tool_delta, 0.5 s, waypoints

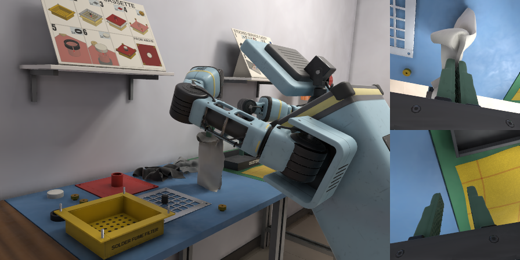R 236 307 1423, 1 100 0, 67 -1 74, 34. L 65 193 1198, 0 100 0, 66 0 75, 3. Base. Camera 410, 1 15 99, 100 -4 0

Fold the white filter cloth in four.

R500500500 L500532528500500500497 B500500500
